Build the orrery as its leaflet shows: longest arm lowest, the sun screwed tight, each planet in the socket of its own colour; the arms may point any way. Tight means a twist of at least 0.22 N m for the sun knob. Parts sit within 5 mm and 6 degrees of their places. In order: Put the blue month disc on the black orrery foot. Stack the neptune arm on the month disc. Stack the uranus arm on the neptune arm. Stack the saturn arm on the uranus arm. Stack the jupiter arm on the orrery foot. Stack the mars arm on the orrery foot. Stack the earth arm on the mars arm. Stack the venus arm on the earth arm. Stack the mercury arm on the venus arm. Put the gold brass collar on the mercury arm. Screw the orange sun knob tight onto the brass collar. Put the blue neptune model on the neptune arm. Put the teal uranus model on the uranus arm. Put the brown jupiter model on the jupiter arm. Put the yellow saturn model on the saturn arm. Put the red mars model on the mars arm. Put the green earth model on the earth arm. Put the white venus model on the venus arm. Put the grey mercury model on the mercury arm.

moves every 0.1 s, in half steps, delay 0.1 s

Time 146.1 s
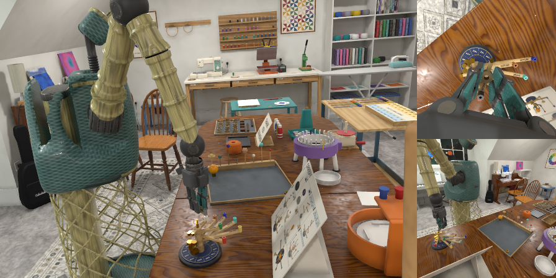C519 R477659521500600500581500559021e440488523

hold
R497502492
R495502479
R493502464
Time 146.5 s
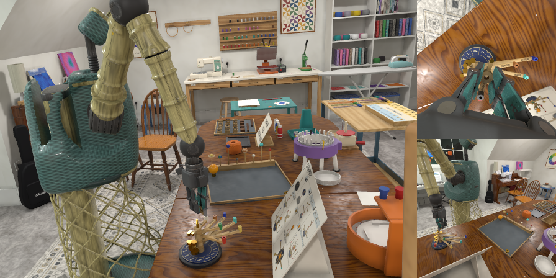C519 R477659519500600500581500559021e438488521

R492504455
R493508461
R498510476e499502499
R498512490e518500513
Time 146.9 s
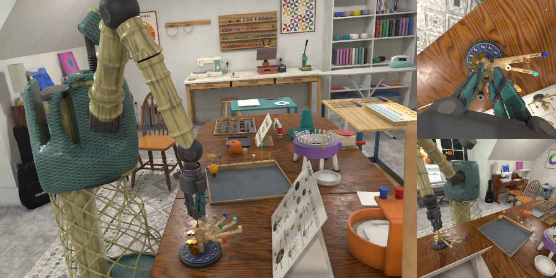C519 R475661510500600501581500559021e435490515

R500514500e520500513
R499516501499500499500e517502508
R500514500e509504502
R500508500
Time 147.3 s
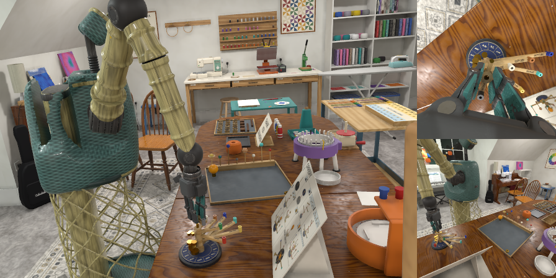C519 R475664510500600500581500559021e439491517

hold
hold
hold
hold
R500514503
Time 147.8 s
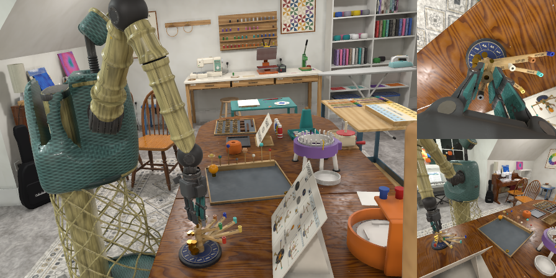C519 R475664510500600500581500559021e440492517

R499524501
R500528500
R500524500
R500520503
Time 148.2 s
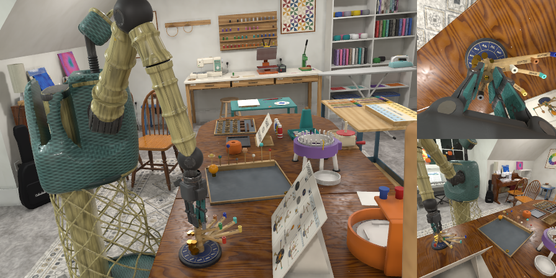C519 R475669510500600500581500559021e445495516

R500514503500500500515
R500508503
hold
hold
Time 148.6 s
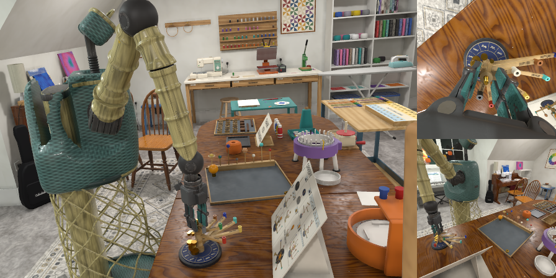C519 R475670510500600500581500559036e447496516

hold
hold
R500488500
R500470500
R502442504
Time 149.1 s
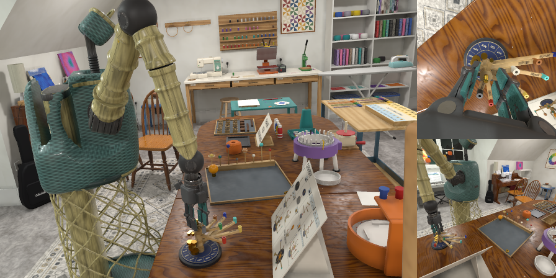C519 R476667510500600500581500559036e443494516

R506416511e423440527
R515404522500504500500e433432553
R528406534500506500504e451436569
R546418548500506500500e471448571
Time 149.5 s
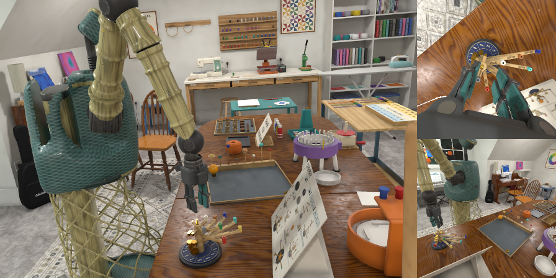C519 R479648514501600500582500557040e430481526

R558432558500508500500e487462564
R567452566501510501500e508476559
R573468575501512501500e525488556
R577482579500512500500e538494554
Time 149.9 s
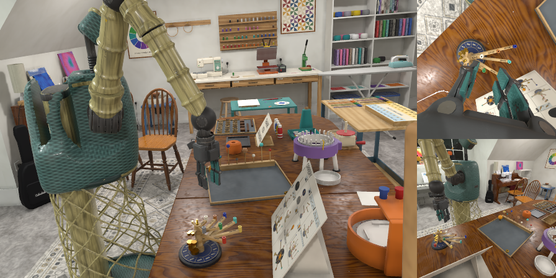C519 R493636528500600500586500551040e432475540

R577490579501512499500e545498552
R576494580501512499500e545502552
R579492580501512499500e543506553
R579492580501512499500e543508553
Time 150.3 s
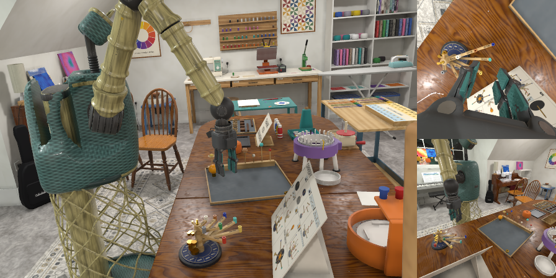C519 R511633547500600499591500542040e443476553

R579492580501512499500e542508555
R576494580503512500500e542510555
R577494579501512499500e539512555
R577492579501512499500e536514555
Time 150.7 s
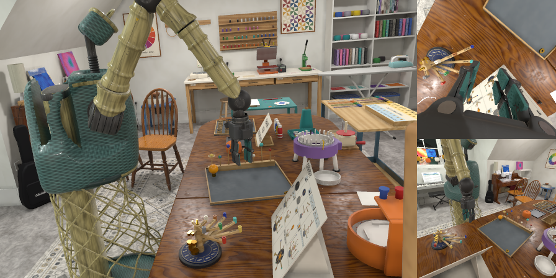C519 R526632562500600499594501534040e453478566

R579492580501512499500
R577492582501512499500
R576494580501512499500
R577494579501512499500
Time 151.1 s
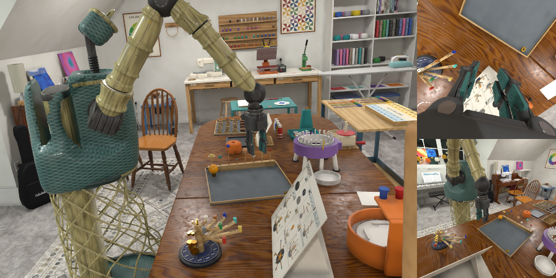C519 R545629582500600500597500524040e462483579

R576494577501512499500
R577496579501512499500e535528562
R577500579501512499500
R576516577500512500500
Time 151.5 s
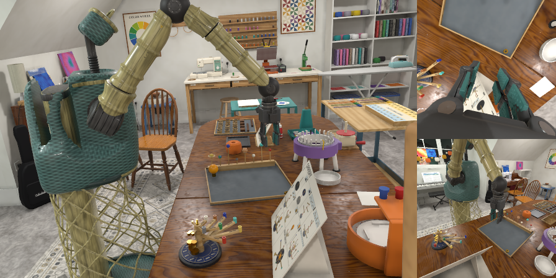C519 R560628597500600500599500516040e471489593

R571534573500510500500
R562558562501510499500
R550576552500508497500
R537594537500506497500e551564533
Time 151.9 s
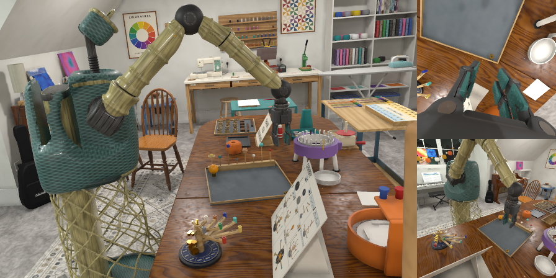C519 R573639611499600499600501509040e483503603

R525604523e549566523
R512610511e546564512
R504612501501500499500e541562505
R500612497
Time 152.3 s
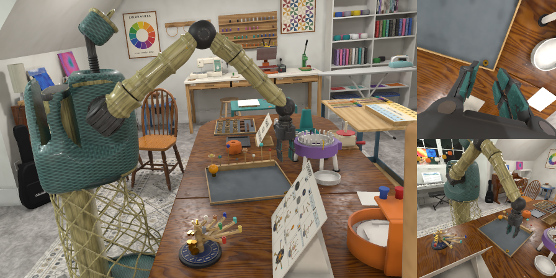C519 R577662614499600500600501508040e494518607

R499612499
R499604499
R499588499
R500560497
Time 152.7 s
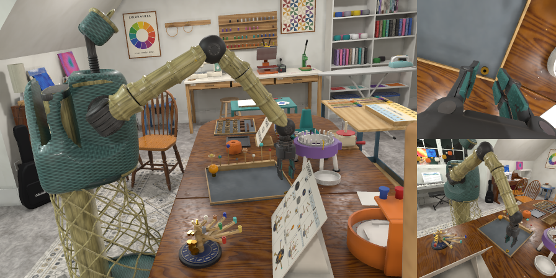C519 R577684614499600500600501508040e502533607

R499534499
R499514499
hold
hold
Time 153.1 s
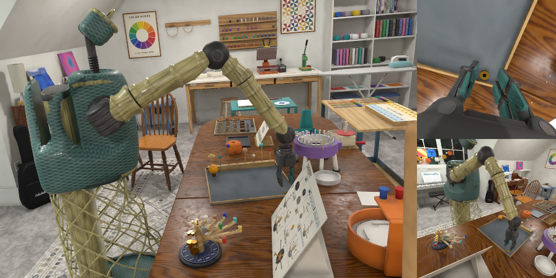C519 R577688614500600500600500508040e503536607

hold
hold
R500514500
R499528499
R499540499
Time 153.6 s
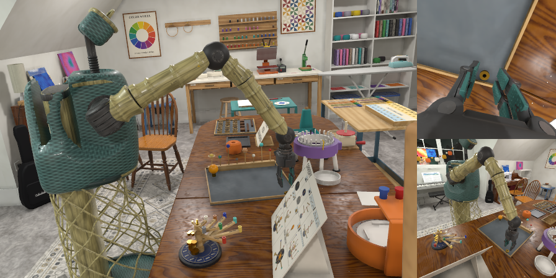C519 R577691614500600500600500508040e504538607

R501540499e510526507
R500534500
R499526501
hold
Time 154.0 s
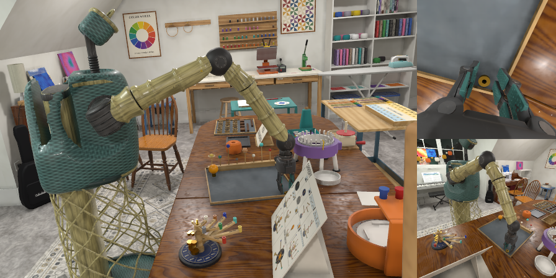C519 R577699614500600500600500508040e506543608

R500504500
R500502500500500500460
hold
hold
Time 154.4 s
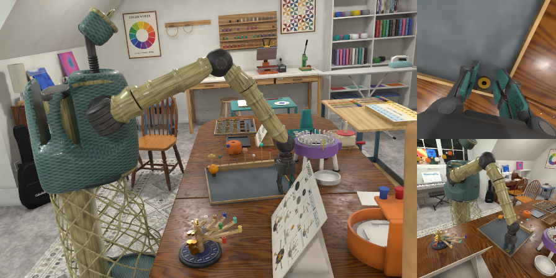C519 R577699614500600500600500508026e506544608

hold
hold
hold
R499486501
R499468501
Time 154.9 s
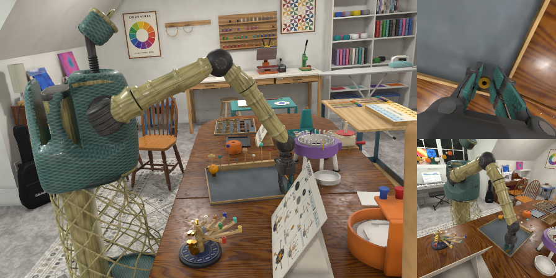C519 R577698614500600500600500508025e506543608

R497438500
R497414500
R500396500
R499390499e458420502
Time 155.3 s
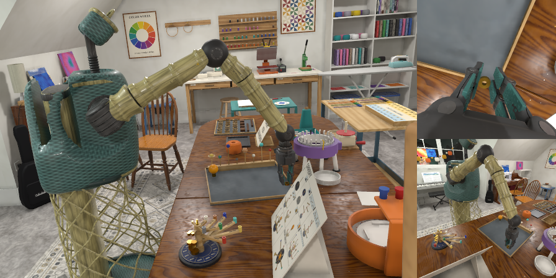C519 R577677614501600500600499508025e500529607

R499390499
R497390500
R490392493
R482394484
